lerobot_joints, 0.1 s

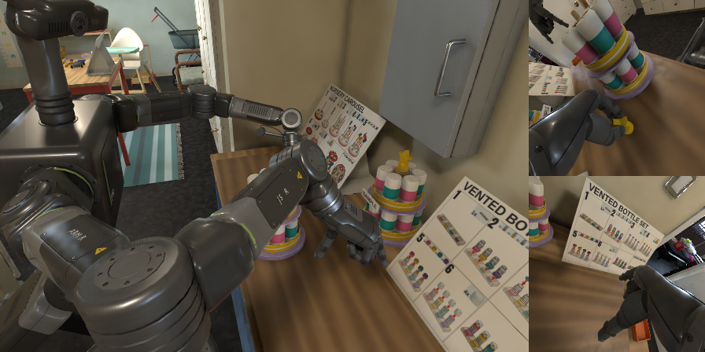R joints 120 57 -110 108 67 -78 78, 534 -307 214, 0 0 -100, 91 -42 0, 72, tips 15 -12 123, 15 106 124, 6 43 74, -10 40 66, -22 39 59. L joints 88 31 -93 60 124 -73 -81, 559 145 63, 0 0 -100, 21 98 0, 6, tips 15 -35 124, 25 -56 125, 6 -58 125, -10 -41 57, -21 -41 52. Torso joints 235. Base. Camera 277 -700 675, 20 82 -53, 97 -24 -2
{"right_j1.pos": 120.4, "right_j2.pos": 57.2, "right_j3.pos": -110.1, "right_j4.pos": 108.2, "right_j5.pos": 66.7, "right_j6.pos": -77.7, "right_j7.pos": 78.4, "right_grip.pos": 75, "right_thumb_x.pos": 15.0, "right_thumb_y.pos": -12.3, "right_thumb_z.pos": 122.9, "right_index_x.pos": 15.1, "right_index_y.pos": 105.9, "right_index_z.pos": 123.6, "right_middle_x.pos": 6.3, "right_middle_y.pos": 43.3, "right_middle_z.pos": 74.1, "right_ring_x.pos": -10.1, "right_ring_y.pos": 40.4, "right_ring_z.pos": 66.2, "right_little_x.pos": -21.6, "right_little_y.pos": 38.9, "right_little_z.pos": 59.5, "left_j1.pos": 87.8, "left_j2.pos": 31.1, "left_j3.pos": -92.5, "left_j4.pos": 60.5, "left_j5.pos": 124.5, "left_j6.pos": -72.6, "left_j7.pos": -81.4, "left_grip.pos": 7, "left_thumb_x.pos": 14.7, "left_thumb_y.pos": -35.3, "left_thumb_z.pos": 124.2, "left_index_x.pos": 24.9, "left_index_y.pos": -55.8, "left_index_z.pos": 125.4, "left_middle_x.pos": 6.2, "left_middle_y.pos": -57.7, "left_middle_z.pos": 125.3, "left_ring_x.pos": -9.7, "left_ring_y.pos": -41.5, "left_ring_z.pos": 57.3, "left_little_x.pos": -21.5, "left_little_y.pos": -40.8, "left_little_z.pos": 52.2, "t1.pos": 235.2, "forward.pos": 0.0, "left.pos": 0.0, "turn_left.pos": 0.0}

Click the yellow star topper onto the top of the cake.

{"right_j1.pos": 120.4, "right_j2.pos": 57.2, "right_j3.pos": -110.1, "right_j4.pos": 108.3, "right_j5.pos": 66.7, "right_j6.pos": -77.7, "right_j7.pos": 78.4, "right_grip.pos": 75, "right_thumb_x.pos": 15.0, "right_thumb_y.pos": -11.9, "right_thumb_z.pos": 123.5, "right_index_x.pos": 15.1, "right_index_y.pos": 106.1, "right_index_z.pos": 123.7, "right_middle_x.pos": 6.3, "right_middle_y.pos": 43.2, "right_middle_z.pos": 73.8, "right_ring_x.pos": -10.1, "right_ring_y.pos": 40.5, "right_ring_z.pos": 66.4, "right_little_x.pos": -21.4, "right_little_y.pos": 39.1, "right_little_z.pos": 59.1, "left_j1.pos": 90.3, "left_j2.pos": 33.4, "left_j3.pos": -91.9, "left_j4.pos": 65.3, "left_j5.pos": 123.7, "left_j6.pos": -71.1, "left_j7.pos": -74.3, "left_grip.pos": 0, "left_thumb_x.pos": 17.3, "left_thumb_y.pos": -56.2, "left_thumb_z.pos": 115.9, "left_index_x.pos": 21.8, "left_index_y.pos": -44.8, "left_index_z.pos": 121.1, "left_middle_x.pos": 5.5, "left_middle_y.pos": -47.7, "left_middle_z.pos": 120.5, "left_ring_x.pos": -9.7, "left_ring_y.pos": -42.4, "left_ring_z.pos": 55.6, "left_little_x.pos": -21.2, "left_little_y.pos": -40.9, "left_little_z.pos": 52.2, "t1.pos": 235.3, "forward.pos": 0.0, "left.pos": -0.1, "turn_left.pos": 0.0}
